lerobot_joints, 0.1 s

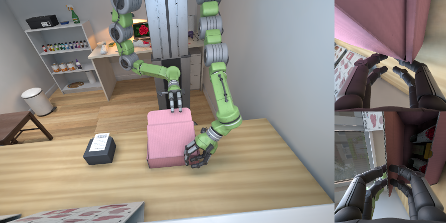R joints -57 -31 19 100 -52 -71 -79, 441 -16 196, 96 -2 -28, -28 1 -96, 0, tips 18 -10 145, 18 5 142, -18 5 142, -18 -10 144. L joints -3 28 23 21 63 -75 -90, 634 17 73, 18 -61 -77, 18 79 -58, 10, tips 19 14 146, 18 -13 146, -18 -14 147, -18 14 146. Torso joints 780. Base. Camera 1017 -51 683, -77 -1 -64, 6 99 -9
{"right_j1.pos": -57.5, "right_j2.pos": -30.5, "right_j3.pos": 19.4, "right_j4.pos": 100.2, "right_j5.pos": -51.9, "right_j6.pos": -70.5, "right_j7.pos": -79.2, "right_grip.pos": 0, "right_thumb_x.pos": 18.3, "right_thumb_y.pos": -9.9, "right_thumb_z.pos": 144.8, "right_index_x.pos": 18.4, "right_index_y.pos": 4.6, "right_index_z.pos": 142.2, "right_middle_x.pos": -18.4, "right_middle_y.pos": 5.0, "right_middle_z.pos": 142.4, "right_ring_x.pos": -18.4, "right_ring_y.pos": -9.6, "right_ring_z.pos": 144.5, "left_j1.pos": -3.1, "left_j2.pos": 27.6, "left_j3.pos": 22.8, "left_j4.pos": 21.2, "left_j5.pos": 62.9, "left_j6.pos": -74.8, "left_j7.pos": -89.8, "left_grip.pos": 8, "left_thumb_x.pos": 18.8, "left_thumb_y.pos": 13.6, "left_thumb_z.pos": 146.3, "left_index_x.pos": 18.4, "left_index_y.pos": -12.6, "left_index_z.pos": 146.5, "left_middle_x.pos": -18.4, "left_middle_y.pos": -13.6, "left_middle_z.pos": 146.7, "left_ring_x.pos": -18.4, "left_ring_y.pos": 13.9, "left_ring_z.pos": 146.2, "t1.pos": 779.5, "forward.pos": 0.0, "left.pos": 0.0, "turn_left.pos": 0.0}

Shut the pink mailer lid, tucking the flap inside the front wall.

{"right_j1.pos": -56.4, "right_j2.pos": -30.1, "right_j3.pos": 19.6, "right_j4.pos": 98.5, "right_j5.pos": -47.0, "right_j6.pos": -69.9, "right_j7.pos": -81.6, "right_grip.pos": 0, "right_thumb_x.pos": 18.3, "right_thumb_y.pos": -9.8, "right_thumb_z.pos": 143.8, "right_index_x.pos": 18.4, "right_index_y.pos": 6.4, "right_index_z.pos": 142.9, "right_middle_x.pos": -18.4, "right_middle_y.pos": 6.9, "right_middle_z.pos": 142.9, "right_ring_x.pos": -18.4, "right_ring_y.pos": -9.1, "right_ring_z.pos": 144.0, "left_j1.pos": -3.1, "left_j2.pos": 26.8, "left_j3.pos": 23.5, "left_j4.pos": 21.5, "left_j5.pos": 62.9, "left_j6.pos": -75.3, "left_j7.pos": -89.5, "left_grip.pos": 9, "left_thumb_x.pos": 18.8, "left_thumb_y.pos": 13.6, "left_thumb_z.pos": 146.3, "left_index_x.pos": 18.4, "left_index_y.pos": -14.4, "left_index_z.pos": 146.2, "left_middle_x.pos": -18.4, "left_middle_y.pos": -13.6, "left_middle_z.pos": 146.3, "left_ring_x.pos": -18.4, "left_ring_y.pos": 14.3, "left_ring_z.pos": 146.3, "t1.pos": 779.3, "forward.pos": 0.2, "left.pos": 0.0, "turn_left.pos": 0.0}
